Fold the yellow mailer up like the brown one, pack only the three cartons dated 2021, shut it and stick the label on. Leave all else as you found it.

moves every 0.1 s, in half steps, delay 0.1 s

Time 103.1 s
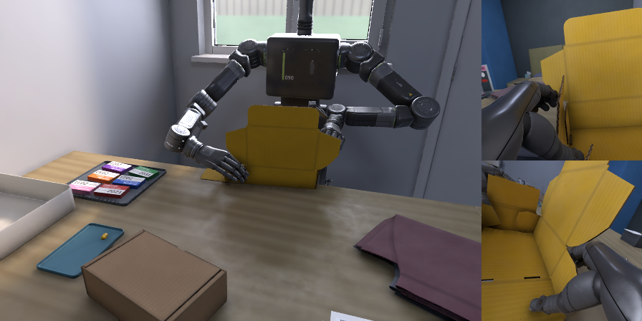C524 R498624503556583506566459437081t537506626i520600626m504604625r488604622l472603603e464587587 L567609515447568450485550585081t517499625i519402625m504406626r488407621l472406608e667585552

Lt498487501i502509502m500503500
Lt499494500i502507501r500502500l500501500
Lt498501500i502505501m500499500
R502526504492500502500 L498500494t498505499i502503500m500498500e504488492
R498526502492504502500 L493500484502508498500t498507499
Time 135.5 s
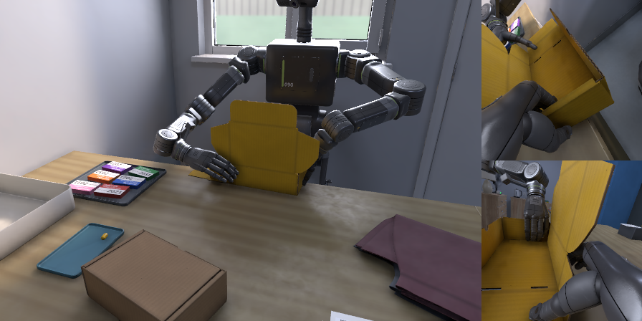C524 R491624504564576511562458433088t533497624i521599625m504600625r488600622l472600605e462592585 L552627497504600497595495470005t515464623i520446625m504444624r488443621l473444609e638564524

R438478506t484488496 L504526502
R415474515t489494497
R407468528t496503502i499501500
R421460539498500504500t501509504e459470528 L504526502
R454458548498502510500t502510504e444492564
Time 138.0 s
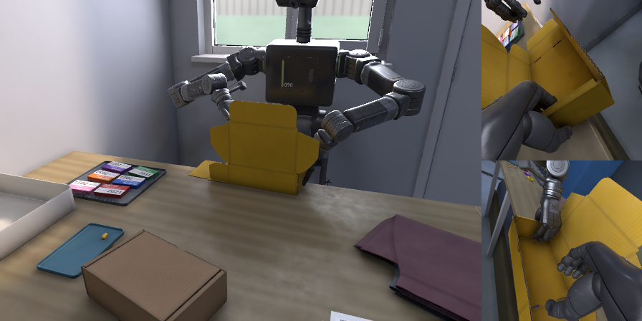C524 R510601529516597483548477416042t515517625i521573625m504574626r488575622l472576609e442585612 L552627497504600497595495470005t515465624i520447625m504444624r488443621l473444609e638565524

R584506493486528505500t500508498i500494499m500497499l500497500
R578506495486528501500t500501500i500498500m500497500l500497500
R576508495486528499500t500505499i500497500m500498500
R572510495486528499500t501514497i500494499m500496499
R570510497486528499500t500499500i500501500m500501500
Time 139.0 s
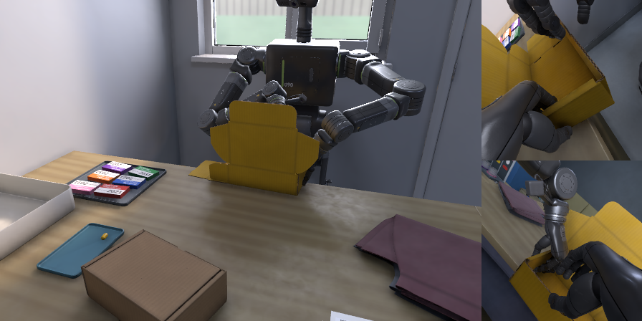C524 R545604526503590457508457410032t515524624i521570625m504570625r488571622l472573609e475609592 L552627497504600498595496470005t515465624i520447625m504444624r488443621l473444609e638565524

R543514476490522500500
R535516473492520500500
R533516473492520500500
R525512481494516500500e541502486
R512506490
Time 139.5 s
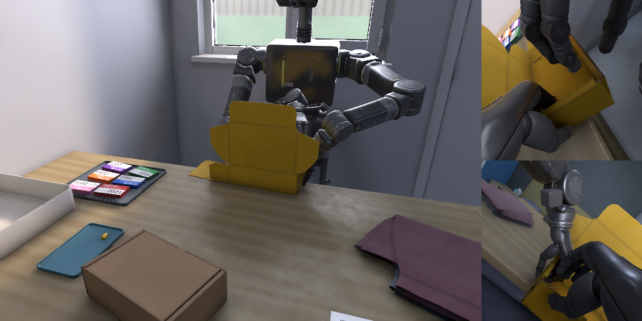C524 R555608521495587450490450414032t515523624i521570625m504570625r488571622l472573609e493614588 L552627497504600498595496470005t515465624i520447625m504444624r488443621l473444609e638565524

hold
hold
hold
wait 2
R496502496
hold
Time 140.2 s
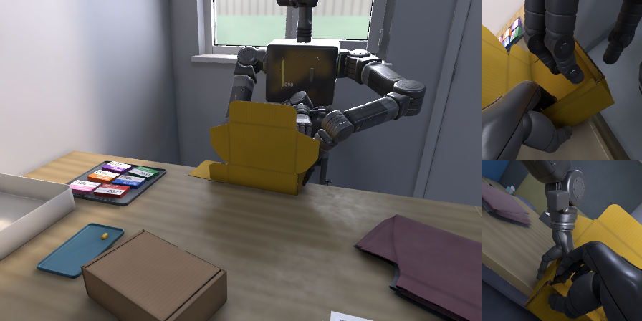C524 R557609519493586449487449415032t515523624i521570625m504570625r488571622l472573609e495614587 L552627497504600498595496470005t515465624i520446625m504444624r488443621l473444609e638565524

R496502496
hold
hold
R498506494 Lt502482494i500509496m500501500
R496510490 Lt501485495i500508497m501500500
R496510488 Lt501486496i500507497
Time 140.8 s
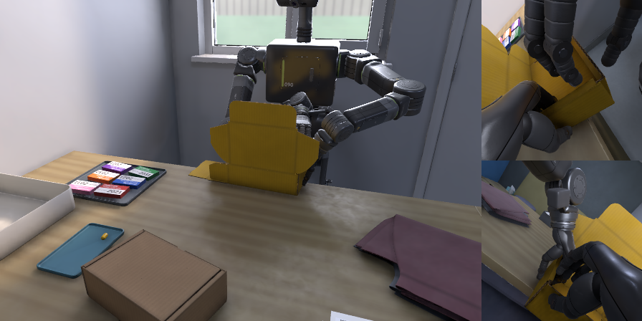C524 R557610519493586449487449415032t515523624i521570625m504570625r488571622l472573609e495614587 L552627497504600498595496470005t515465624i520446625m504444624r488443621l473444609e638565524

R493506486 Lt501487496m500499500
R495502486500498500500 Lt501488496i500506498
R494502488
R496504490 Lt501488496
R496508492 Li500505498
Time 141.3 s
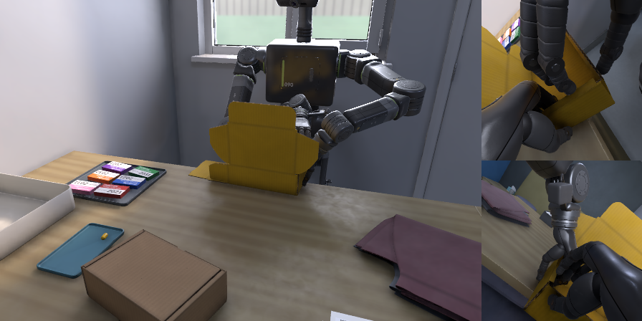C524 R556611516493586449488449415033t515522625i521570625m504570625r488571622l472573609e494614587 L551627497504600498595496470006t515466624i520447625m504443624r488443621l473444609e638565524

R498510494t500502499 Lt501489497
R498512496
R498516498 Li500505499
R498520496t500502500i501500500
R498524496t500501500r500498500l500498500
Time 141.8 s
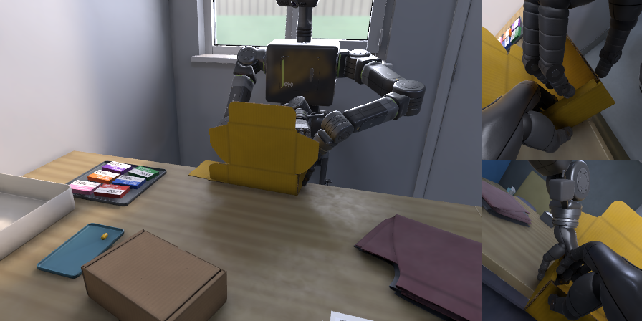C524 R556612516493585448488448416033t515523624i520571625m504570625r488571622l472573609e493614588 L551627497504600497595496470006t515466624i520447624m504443624r488443621l473444609e638565524

R498528494t500504500i500497500m500499500r500494500l500494500
Rt500506499i500495500
hold
Rm500499500
hold
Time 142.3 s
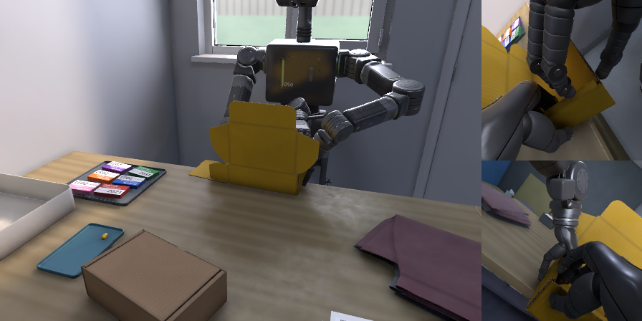C524 R556613516494584446488446417031t515525624i520573625m504569625r488565622l472567609e493615589 L551627497504600497595496470006t515466624i520447625m504443624r488444621l473444609e637565524

hold
hold
R498498500t500503500i501495500m500501500r500501500l500501500 L506522502t500494498i500502499
R494474508510498502500t500498500i501499500m500504500r500506500l500506500e501490484 L504518500t500499500i500501500
R479458523512486502500t500492501i500503500m500508501r500511500l500511500e470484489 L504514500t500501500i500499500m500499500r500499500l500499500
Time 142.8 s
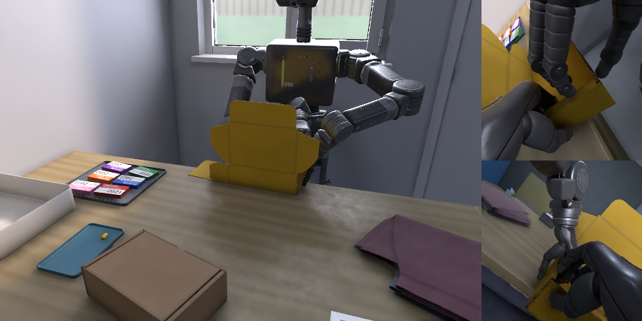C524 R556612516493585448488447416030t515526624i521572626m504569625r488566622l472568609e493615589 L551627497504600498595496470007t515467624i520447624m504443624r488444621l473444609e637565524

R455454538512474500500t500490501i500507500m500508500r500511500l500512500e430478505 L504510500t500502500i500498500m500498500r500498500l500498500
R435464539514466501500r500508500 L502506500t500502500i500497500m500497500r500497500l500497500
R427472525516464501500t500496500l500503500 L500502500t500503500i500496501m500496500r500496500l500496500
R422478509518464503500 L500498500t500508500i500484501m500491501r500490500l500492500
R420484501518464503500 L500490500500500498500t500512500i500481501m500485501r500490500l499487501
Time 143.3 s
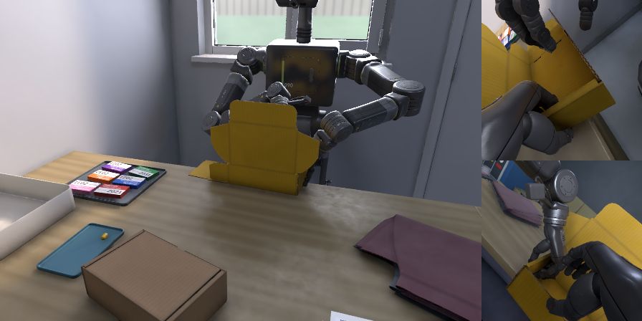C524 R541603523504591459512459410047t515516625i521577625m504578625r488578622l472580609e472607592 L551627496505600498595495470016t515471624i520443624m504438624r488438621l473439609e637564524

R418486499518464503500 L502472504498500488500t500514500i500475500m500484501r500487501l499482501
R418488499518466503500e402428542 L504448508493500482500t500509500i500481499r500488501l500485500e490450490
R414486503518466505500 L506422512498500494500i500493500
R408486512518466505500 L504412512502500512500i500501501
R407490522518468505500 L489422514507498518500
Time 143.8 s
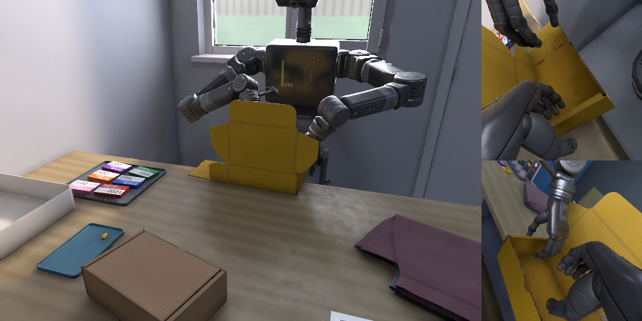C524 R522601523509596474538472412047t515516624i521577625m504578625r488578622l472580609e452593600 L552616497510599496595489470049t515484624i521419625m504422625r488423622l473421609e637557523

R403492532518470507500 L465440521505496514500
R404494544518474509500 L439470528502492504500e462484489
R404496554516476509500 L425500529500492496500e443488488
R412500561516480509500 L443540522e450508492
R419504569516484509500 L472566511498498498500
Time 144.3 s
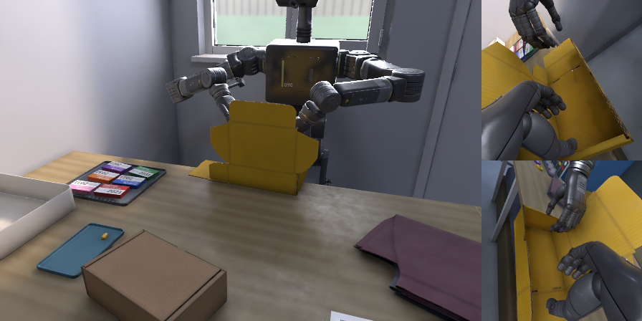C524 R498599533507599490559488420047t515516624i521577625m504578625r488578622l472580609e438578616 L540607503505600499596495474048t515484624i520422626m504422625r488422622l473420609e634554522

R431506579516488511500 L494582504
R439506586514490511500 L502582502
R445508590514492511500 L504568502
R449508586512496512500 L502550502
R468504559508498508500 L502538502
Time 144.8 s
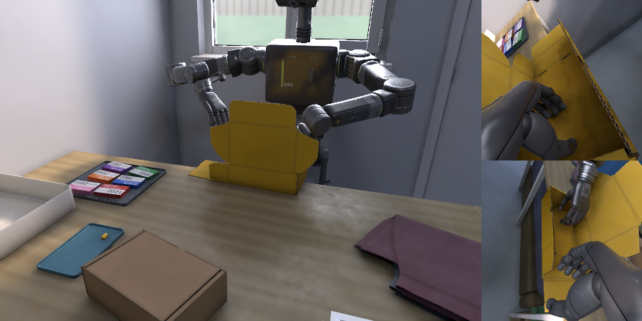C524 R480601556497600503566504425047t515516624i521577625m504578625r488578622l472580609e432561641 L538626504505600498597495475047t515484624i521423625m504422625r488422622l473420609e629564523

L504532500e494510500
L508532500
R502500494502500500500 L508532498i501496501
hold
R500500496 Li501494501m500498501
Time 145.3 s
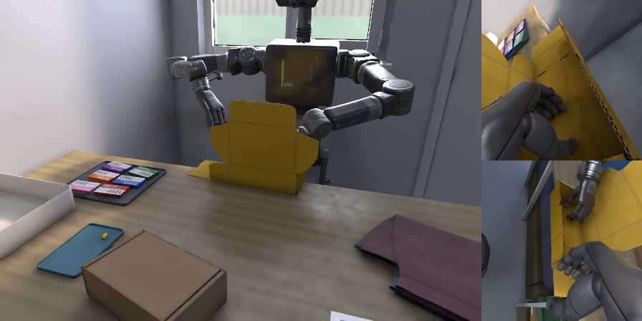C524 R479602560496600505567506426047t515516624i521577625m504578625r488578622l472580609e432559644 L537627504502600499597498475045t515484624i521426624m504424624r488422622l473420609e629564523

L510530500500500492500
Rt504502500i500504500m500501500 Li500493502m499497502
Rt530517498i501519499m500513503r499505500l500501500 Li500492502
Rt550539486i503540492m500539500r499517500l498508498 Li499491502m499497502
Rt549559468i505557475m500560488r496547491l493521493
Rt521567456i504543477m500559476r496552484l491529487 Li500490502m499496502
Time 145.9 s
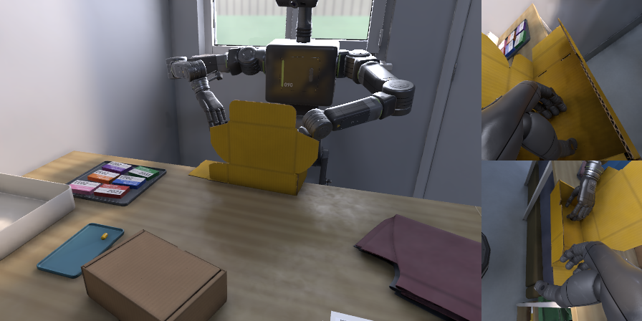C524 R478602560496600505566507426051t554538620i523606622m504603628r487589622l471584609e432559643 L537627504502600499597498475045t515484624i521426625m504423625r488422622l473420609e629564523

Rt491556460m500538477r497543480l491533480 Li500489502
Rt487531476i501508492l495520486
Rt492511491i501505494m500506494r499510491l497510491 Li500488501
Rt494504498r499506493l499503497
R511512514502500502500l499504495 Li500488501
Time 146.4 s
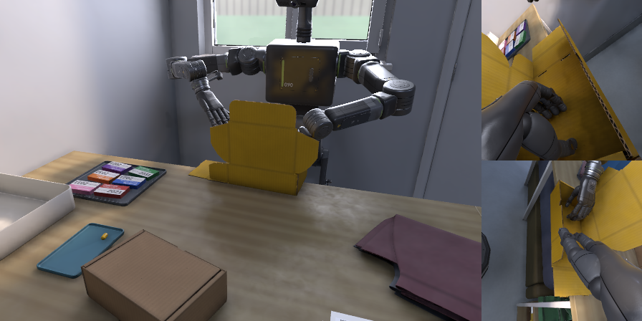C524 R479602560496600505566507426031t560602574i527642598m504653602r483643600l461620589e432559643 L537627504501600499597498475046t515484624i521425625m504422625r488422622l473420609e629564523

R526532545504504504500i500501499 Li500487501
R541548570504506504500l500500499
R545554580506506504500l500499501 Li500486501
R536564563504504504500l500499501
R519582525504504502500l499503496 Li500486500m500497501
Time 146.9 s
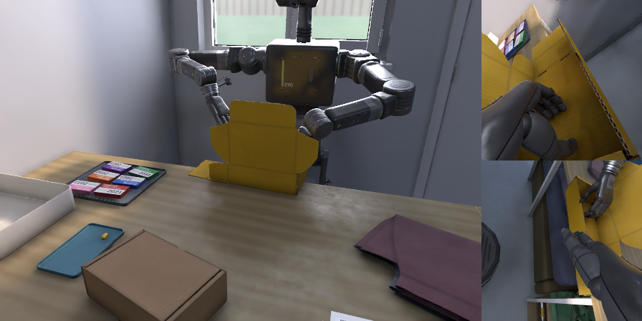C524 R487613575492599508563511423030t556604574i527643597m504654602r482645597l461619590e433550652 L537627504501600499597498475047t515484624i521424626m504422626r488422622l473420609e629564523

R505576480 Li500486500
R498544442504506502500 Li500485500
R487512420
R475496411502500502500
R464492407500488502500r500499501e505550434 Lm500498501
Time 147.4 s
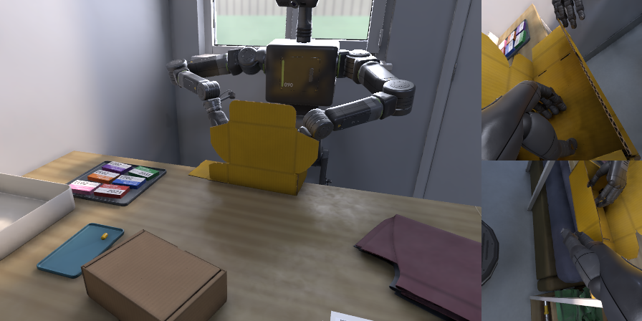C524 R485623563492599511561514422030t556604574i527643597m504654602r483644597l461620588e433566641 L537627504501600499597498475047t515484624i521424625m504421625r488422622l473420609e630564523

R460488401502478502500r499499501 Li500484500
R472486401504468504500r499501500
R494488402506464508500m499500499
R520486409508466512500 Li500484501m499499502
R537486418509470514500m499501498
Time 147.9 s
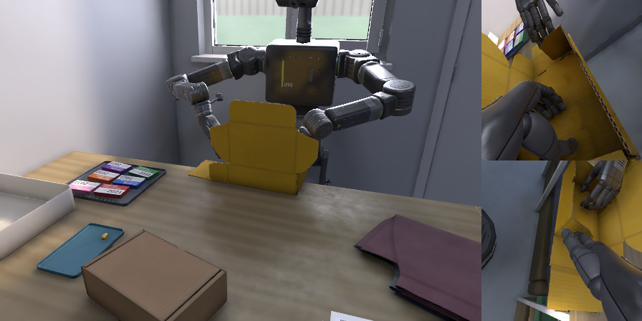C524 R480620543486598512576519438029t556604574i527643597m505651604r482645597l461621588e436576623 L537627504502600499597498475047t515484624i521424625m504421625r488422622l473420609e630564523

R548484442509480514500m500502498r500500499 Li500483501
R551486476508490512500
R550486506506498510500r500500499
R543488520504500508500 Li500482501m499500502
R509494516498502500500 Li500482500
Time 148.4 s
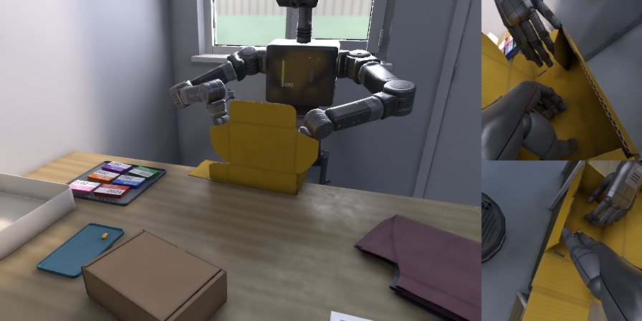C524 R491616535474595516580531449029t556604574i526642598m504654601r482645597l461621588e444580601 L538627504501600499597498475047t515484624i521423625m504421625r488422622l473420609e630564523

R456502500491502486500i501502498
R410506496487502478500
R388504506489504478500i501501499 Lm499501501
R388498512491508486500i501500501
R394490508494514490500i500499501 Li500488500
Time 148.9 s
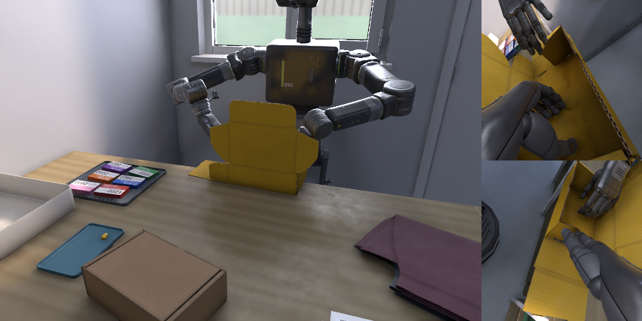C524 R474616538486599510581517444030t556604574i527644596m504654601r482645597l461621588e438577616 L537627504501600499597499475050t515484624i521418626m504423626r488422622l473420609e630565523

R404482494496522494500 Li500490500
R413474479498528498500 Li500492500
R437476476500526500500 Li500493500
R467486483 Li500494500
Li500495501
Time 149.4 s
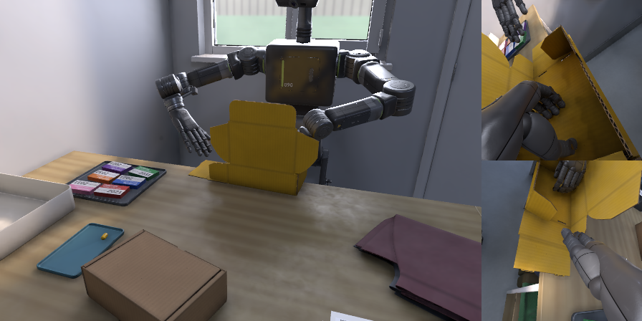C524 R456612535491599509571513431030t556604574i527643597m504654601r482645597l461621588e435574620 L537627504501600499597499475050t515484624i521417626m504423625r488422622l473420609e630565523

Li500496501m500498501
Li500496501
R502500498 Li500497500
Li500498500
R502500498 Li500499500m499497500
R504500498 Li500500501
Li500501501
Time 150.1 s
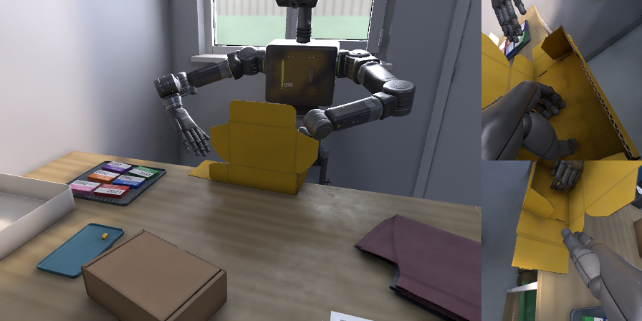C524 R456612535491599509571513430030t556604574i527643597m504654601r482645597l461621588e435573620 L537627504501600499597499475049t515484624i521418625m504423625r488422622l473420609e630565523

Li500502501
Li500502501
Li500503501m500498501
R502502492500502500500 Li499503501
R495512470500508500500e505502480 Li499504501
R488524446500516500500 Li499504500
R483532431500522500500 Li499505500m501498500
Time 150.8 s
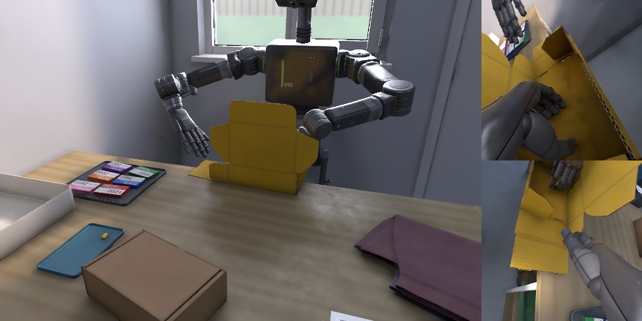C524 R455613532491599510568513428030t556604574i527643597m504654601r482645597l461621588e436574616 L537627504501600499597499475049t515484624i521419626m503422626r488422622l473420609e629565523

R487536428500520502500 Lm501499500
R503534436500506502500 Li499506500
R522534449500488502500
R535530469500474500500 Li499506500
R540524488500466500500 Li499507500
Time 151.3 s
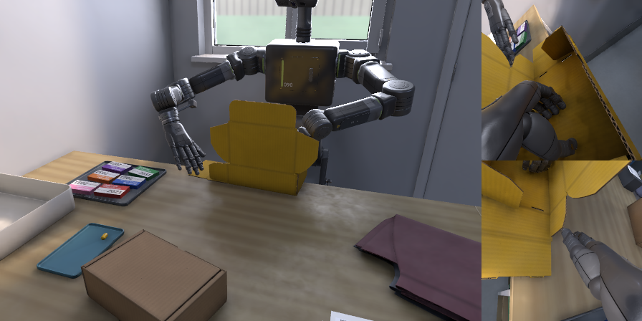C524 R456622517491599511565514425030t556604574i527643597m504654601r482645597l461621588e443579603 L536627504501600499597499475049t515484624i521420625m504422625r488422622l473420609e629565523

R535512517498464500500
R531504537500466500500 Li499508500
R534496545500470500500 Lm500499501
R544492538500472500500
R555490534500474500500 Li499508500
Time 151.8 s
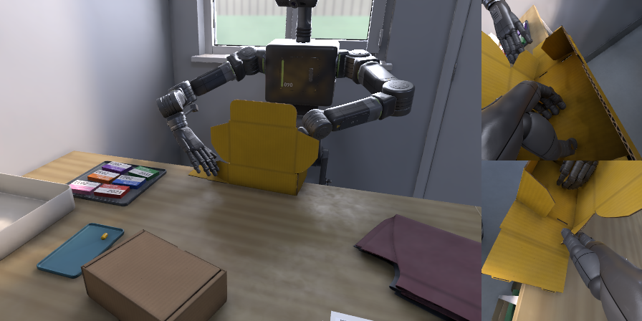C524 R463624522489599508582514444030t556604574i525643597m504654601r482645597l461621588e442580605 L536627504501600499597499475048t515484624i521420625m504422625r488422622l473420609e629565523

R565488531502482502500i502500500 Li499508500
R579484527504498506500i503501499 Li500509500
R589482523506514508500i501500500
R586484511506526508500e504498488
R578490501504532504500 Li499509500
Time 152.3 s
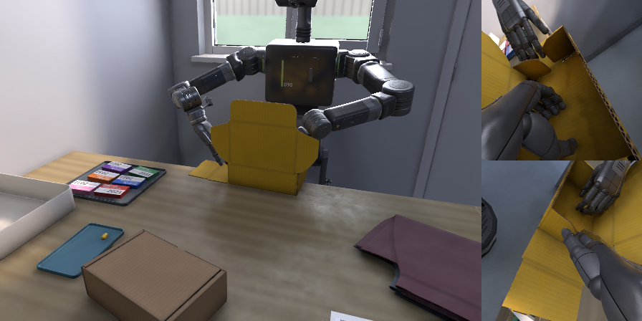C524 R479621529485599508585517450030t556604574i523644596m504653603r482645597l461621588e442581606 L536627504501600499597499475048t515484624i521421625m504423625r488422622l473420609e629565523

R564498492502528502500 Li499510500
R551506484498520498500i503500500r500500501
R543512480498514498500i501500500 Li499510499
R537516481496510496500r500501500 Li499511499
R535518481496508496500i499500500r500501499
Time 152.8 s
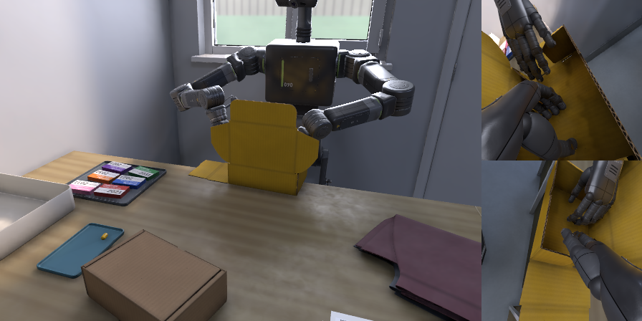C524 R494621528486598513573519434030t556604574i528643597m504654602r483644599l461621588e445583602 L536627504501600499597499475048t515484624i521421626m504422626r488422622l473420609e629565523

R531518483496506496500r499500500
R522512487r500500499 Lm499498500
Rr500500499l499502496
Rr500499500l499503496 Li500511499
Rr500499500l499503495
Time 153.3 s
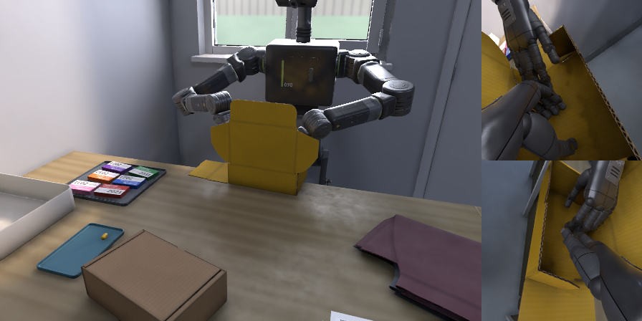C524 R500624525489599510570515430030t556604574i527643597m504654602r483642601l461621588e448586600 L536627504501600499597499475048t515484624i521421625m504422625r488422622l473420609e629565523

Rr500504495l499503495 Li500511499m500498501
R504486500l499503495
R506460506l499503495 Lm501499501
R506436510l499502494 Li499511499
R504428512
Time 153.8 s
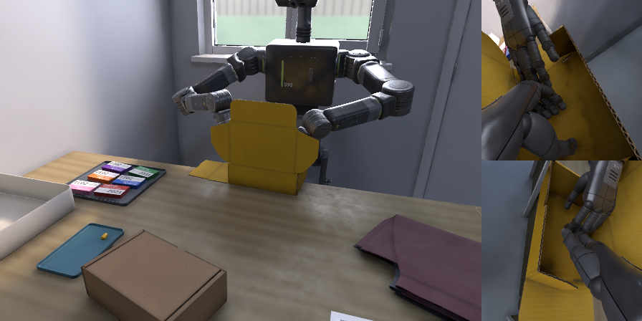C524 R501621526489599511570515430030t556604574i527643597m504654602r483642602l460622587e447585599 L536627504501600499597499475048t515484624i521422625m504422625r488422622l473420609e629565523

R487440523500500498500r499503496l500501497 Li499512499
R454462540498500496500l500500501
R426482557498498496500l500502500
R412494565498498496500l500499502
R410496566496496496500l500499502
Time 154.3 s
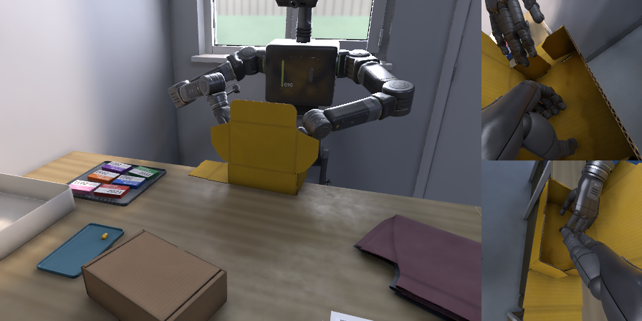C524 R491609535491599508571512431030t556604574i527643597m504654602r483642601l460625583e439578613 L536627504500600499597499475048t515484624i521422625m504422625r488422622l473420609e629565523

R410498564496498494500
R419506567496498494500
R429520573494498492500
R455542576490500488500
R487564575487502484500
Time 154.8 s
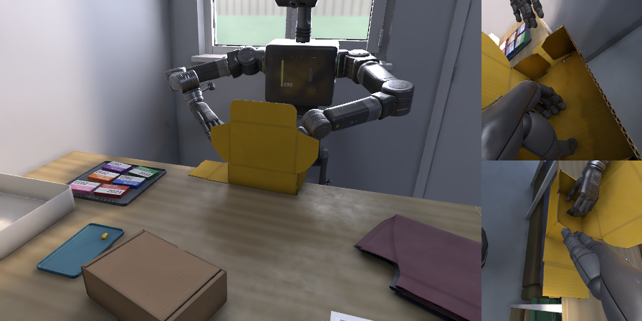C524 R472610551496600504573506432030t556604574i527643597m504654602r483642601l460623585e433568636 L536627504501600499597499475048t515484624i521422625m504422625r488422622l473420609e629565523

R515580571485504483500
R527586567483504483500
R530588555481506481500
R531588537481508481500
R533586519481510483500
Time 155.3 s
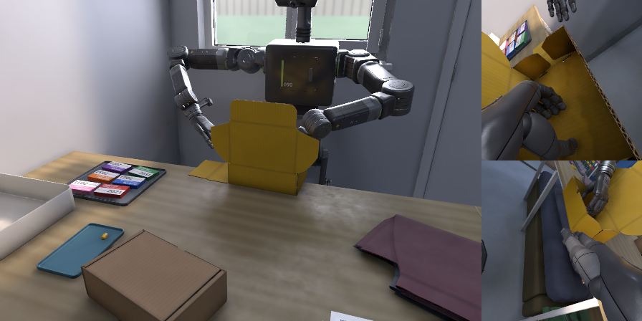C524 R475629568510599490570486430030t556604574i527643597m504654602r482642601l460623585e433549653 L536627504501600499597499475048t515484624i521422625m504422625r488422622l473420609e629565523

R532576503483512487500 Li499513498
R530566493486512489500
R528558489488510488500
R520538491490506492500 Li500510499
R510516494 Lm500500501
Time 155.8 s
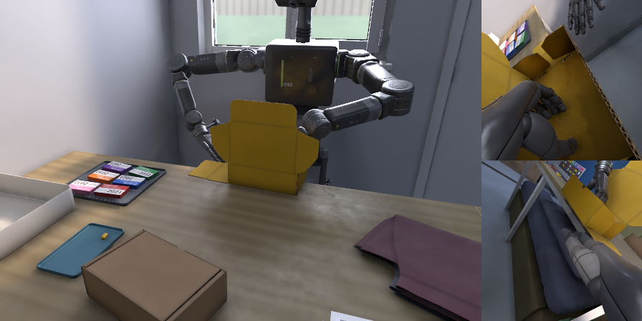C524 R482647570521595476561468427030t556604574i527643597m504654602r482642601l460623585e434561652 L536627504501600499597499475045t515484624i520427624m504421625r488422622l473420609e629565523

Li501502500
Li501500501m500502502
Li501498501
Li501496501
R502500496 Li501495501m499503502
R497500480500502500500 Li501493501
R494502460e504528490 Li501492501m499504502
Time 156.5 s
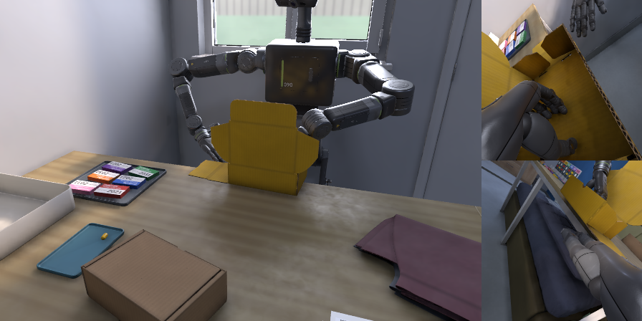C524 R483649569522594473559465427030t556604574i527643597m504654602r482642601l460623585e434564653 L536627504501600498597498475044t515484624i521430624m505420625r488422622l473420609e629564523

R490498446500502498500e505538486 Li501491502
R490496446500502498500 Li501490502m499505502
R488480460 Li501489501
R489460476l500501499 Li501488501m499506502
R487446478500496502500 Li501487501
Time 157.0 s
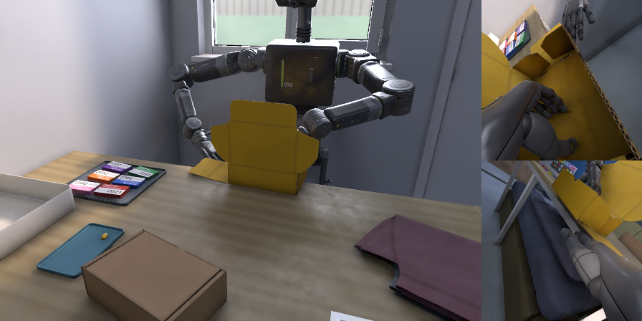C524 R481647559522593472558464427029t556604574i527643597m505653602r482642601l460623585e434568650 L537627504501600498597499475046t515484624i521427625m504420625r488422622l473420609e629564523

R489438468502492504500l500499500 Li500489501m500507501
R490438454506486506500m499501498l500500499 Lm500507501
R494440444510484508500m499502498l500499500 Li500491500
R498444438510482508500i498502498m499502497 Lm500508501
R504448438510482510500 Li500491500
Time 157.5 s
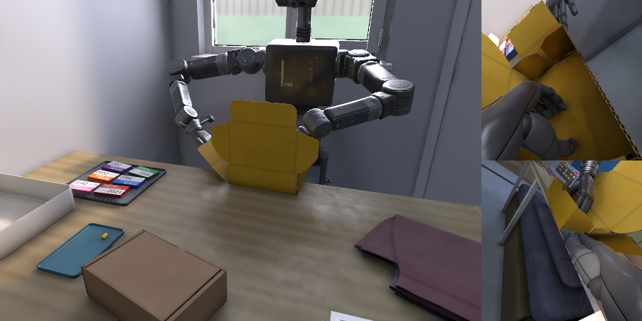C524 R478634552520595477565469431028t556604574i528641599m505652603r482642601l460623584e433565645 L536627504501600498597499475048t515484624i521423626m504420626r488422622l473420609e629564523

R510456444510480510500i499503497m499503497l500500501
R512460449508478508500m499502498 Lm500507500
R501460462506478504500i500501499m500503497 Li500497500
R481454473502480502500i500499501m500503496 Lm500507500
R465448481502480502500 Li499499501
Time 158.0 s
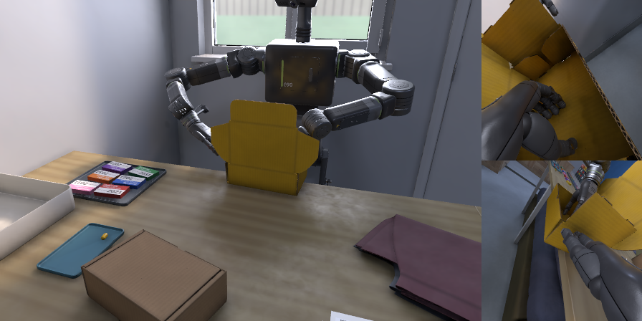C524 R478624540517598488578479442029t556604574i526645596m503652604r482642601l460623585e434571632 L536627504501600498597499475050t515484624i521418625m504422625r488422622l473420609e629565523

R461446483502482504500
R463446483502482504500m501502498 Li499500501
R465448481502482504500 Li499502501
R473462487502486502500 Li499504500m500501500
Rm501500500 Li499505500m501500500
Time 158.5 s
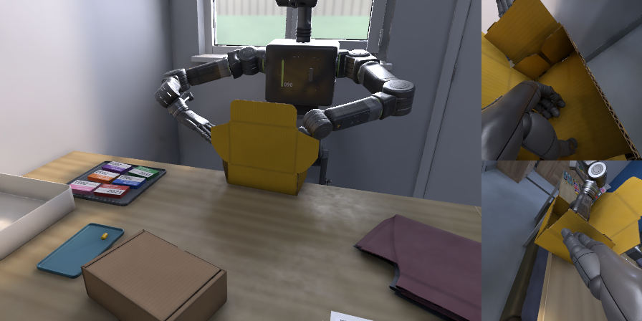C524 R469611536516598491587482455030t556604574i526643597m504655600r482642601l460623585e434570624 L537627504501600499597499475048t515484624i521416626m504427625r488422622l473420609e630565523

Li499506500m500499500
Li499507501m500497501
Li499508501m500496501
Rt501499501i500499501m500499501r500501498 Li499509501m500495501
Rt516486509i499493508m500494506 Li499510500m500495500
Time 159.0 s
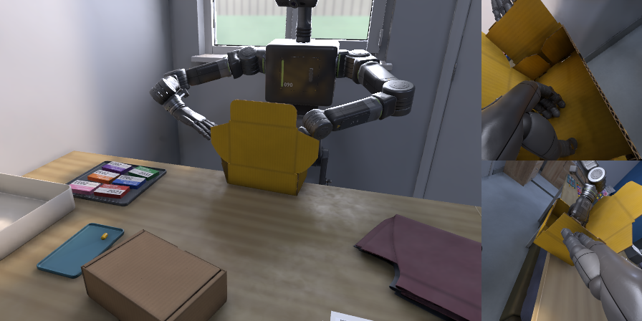C524 R468608536516598492589482457030t556604574i526643597m505655601r482642601l460623585e434570622 L536627504501600499597499475048t515484624i521417626m504426625r488422622l473420609e629565523

Rt523458526i497480518m499485513r501496504l501498503 Li499511500m500495500
Rt507429542i496471522m499469519r503482512l504496505 Li499511499m500496500
Rt467410543i496472519m499467517r504474516l508489511 Li500512499m500497500
Rt445421526m500470510r504476513l510484514 Li500512499
Rt452454510i499490505m500481505r502486506l508487511 Li500513499
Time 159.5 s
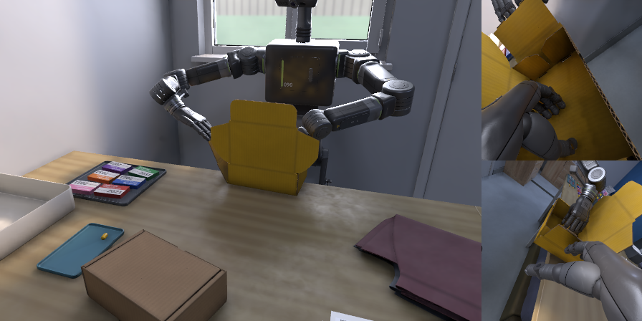C524 R468609536516598492589482457077t558525622i522613621m504620623r486620617l466616593e434570623 L536627504500600499597499475049t515484624i521419625m504422625r488422622l473420609e629565523

Rt474475498m500489502r501491503l504492506 Li499513499
Rt492489497m500496500 Li499514499
Rt493494498m500499500l501499501
R506498494498500498500t494506501i500495502m500496500r500494500l501496502 Li499515499m500499501
R517494483498500494500t496513501i500490501m500491500r500489500l501492504e502498492
